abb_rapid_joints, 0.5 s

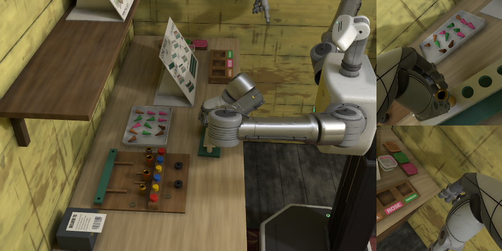R joints 72 134 -57 111 -93 86 -115, 347 -610 332, 0 0 -100, 42 -91 0, 104, tips 9 -10 133, 25 112 135, 7 113 135, -11 113 131. L joints 91 35 -88 130 51 -92 116, 530 -39 108, 1 1 -100, -100 1 -1, 19, tips 15 -31 134, 26 -65 136, 7 -67 135, -11 -46 60. Torso joints 639. Base. Camera 447 1370 1189, 10 -78 -61, -99 -12 0
T_ROB_R: MoveAbsJ [71.6,133.7,-57.3,111.3,-92.7,85.9,-115.1], vmax, fine, tool0;
T_ROB_R: g_MoveTo 103.7;
T_ROB_R: Set_thumb [8.8,-9.9,133.1];
T_ROB_R: Set_index [24.9,112.2,134.9];
T_ROB_R: Set_middle [6.5,112.7,135.3];
T_ROB_R: Set_ring [-11.4,113.1,131.3];
T_ROB_L: MoveAbsJ [90.6,35.0,-88.1,129.9,50.8,-91.6,116.3], vmax, fine, tool0;
T_ROB_L: g_MoveTo 18.7;
T_ROB_L: Set_thumb [15.4,-31.2,133.9];
T_ROB_L: Set_index [26.0,-65.5,135.6];
T_ROB_L: Set_middle [6.6,-66.7,135.2];
T_ROB_L: Set_ring [-10.7,-46.3,60.0];
Set_torso [639.1];
Set_base [0.0,0.0,0.0];

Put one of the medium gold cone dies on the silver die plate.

T_ROB_L: MoveAbsJ [88.1,34.0,-90.3,129.2,47.1,-91.3,117.0], vmax, fine, tool0;
T_ROB_L: g_MoveTo 4.1;
T_ROB_L: Set_thumb [14.9,-45.2,129.9];
T_ROB_L: Set_index [24.7,-58.7,133.1];
T_ROB_L: Set_middle [6.4,-60.3,132.8];
T_ROB_L: Set_ring [-10.6,-45.4,60.5];
Set_base [0.1,-0.1,0.0];
